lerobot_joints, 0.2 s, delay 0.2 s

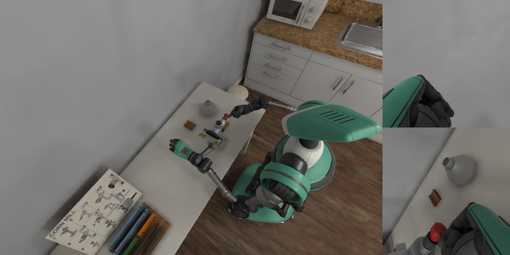R joints 6 40 -10 135 48 -60 117, 449 -87 203, 29 94 -17, 69 -33 -64, 0, tips 21 44 80, 18 42 122, 6 43 74, -10 40 66, -22 38 60. L joints 18 24 8 122 19 -41 19, 588 299 335, 85 -12 -52, -53 -15 -83, 0, tips 21 -44 80, 17 -48 124, 6 -44 75, -10 -40 66, -22 -39 59. Torso joints 300. Base. Camera 167 568 1257, 36 -36 -86, -80 -59 -9
{"right_j1.pos": 5.5, "right_j2.pos": 40.0, "right_j3.pos": -10.5, "right_j4.pos": 134.9, "right_j5.pos": 47.8, "right_j6.pos": -60.1, "right_j7.pos": 117.4, "right_grip.pos": 0, "right_thumb_x.pos": 21.0, "right_thumb_y.pos": 43.9, "right_thumb_z.pos": 80.4, "right_index_x.pos": 18.3, "right_index_y.pos": 41.9, "right_index_z.pos": 122.0, "right_middle_x.pos": 5.9, "right_middle_y.pos": 43.4, "right_middle_z.pos": 74.0, "right_ring_x.pos": -10.3, "right_ring_y.pos": 39.9, "right_ring_z.pos": 66.4, "right_little_x.pos": -22.5, "right_little_y.pos": 38.3, "right_little_z.pos": 60.2, "left_j1.pos": 17.6, "left_j2.pos": 23.9, "left_j3.pos": 8.3, "left_j4.pos": 121.8, "left_j5.pos": 18.8, "left_j6.pos": -41.0, "left_j7.pos": 19.2, "left_grip.pos": 0, "left_thumb_x.pos": 20.9, "left_thumb_y.pos": -44.2, "left_thumb_z.pos": 80.1, "left_index_x.pos": 17.5, "left_index_y.pos": -47.6, "left_index_z.pos": 124.4, "left_middle_x.pos": 6.1, "left_middle_y.pos": -43.7, "left_middle_z.pos": 74.5, "left_ring_x.pos": -10.4, "left_ring_y.pos": -40.1, "left_ring_z.pos": 66.3, "left_little_x.pos": -22.2, "left_little_y.pos": -38.9, "left_little_z.pos": 59.3, "t1.pos": 299.6, "forward.pos": 0.0, "left.pos": 0.0, "turn_left.pos": 0.0}

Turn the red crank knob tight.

{"right_j1.pos": 11.3, "right_j2.pos": 39.2, "right_j3.pos": -11.6, "right_j4.pos": 132.4, "right_j5.pos": 49.3, "right_j6.pos": -62.8, "right_j7.pos": 117.8, "right_grip.pos": 0, "right_thumb_x.pos": 21.3, "right_thumb_y.pos": 44.0, "right_thumb_z.pos": 80.0, "right_index_x.pos": 15.9, "right_index_y.pos": 51.1, "right_index_z.pos": 124.9, "right_middle_x.pos": 5.9, "right_middle_y.pos": 43.4, "right_middle_z.pos": 74.0, "right_ring_x.pos": -10.4, "right_ring_y.pos": 40.2, "right_ring_z.pos": 66.6, "right_little_x.pos": -22.4, "right_little_y.pos": 38.3, "right_little_z.pos": 60.2, "left_j1.pos": 17.7, "left_j2.pos": 23.8, "left_j3.pos": 8.2, "left_j4.pos": 121.7, "left_j5.pos": 18.7, "left_j6.pos": -40.9, "left_j7.pos": 19.2, "left_grip.pos": 0, "left_thumb_x.pos": 21.3, "left_thumb_y.pos": -43.9, "left_thumb_z.pos": 80.0, "left_index_x.pos": 17.3, "left_index_y.pos": -46.9, "left_index_z.pos": 124.6, "left_middle_x.pos": 6.1, "left_middle_y.pos": -43.5, "left_middle_z.pos": 75.2, "left_ring_x.pos": -10.4, "left_ring_y.pos": -39.7, "left_ring_z.pos": 66.5, "left_little_x.pos": -22.2, "left_little_y.pos": -38.5, "left_little_z.pos": 59.7, "t1.pos": 299.5, "forward.pos": 0.1, "left.pos": 0.0, "turn_left.pos": 0.0}
